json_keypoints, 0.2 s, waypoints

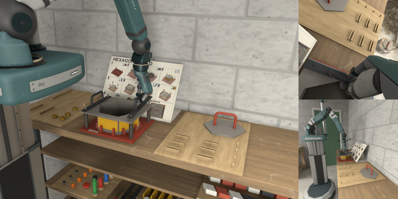R 200 471 163, -56 23 -80, 74 -30 -60, 0, tips 13 54 120, 22 52 124, 3 51 123. Base. Camera 621 -507 553, -33 88 -35, 93 36 3
{"arm": {"points": [266.8, 444.4, 259.3, 192.4, 474.4, 169.4, 207.2, 468.4, 157.4], "thumb": [13.5, 54.0, 120.1], "index": [22.2, 51.7, 124.3], "middle": [2.9, 50.5, 123.5]}, "base": [0.0, 0.0, 0.000]}

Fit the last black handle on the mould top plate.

{"arm": {"points": [267.8, 444.0, 248.9, 193.3, 474.2, 159.2, 208.3, 468.1, 146.9], "thumb": [18.5, 79.9, 103.2], "index": [19.0, 31.2, 113.3], "middle": [4.9, 40.5, 117.6]}, "base": [-0.1, 0.0, 0.000]}
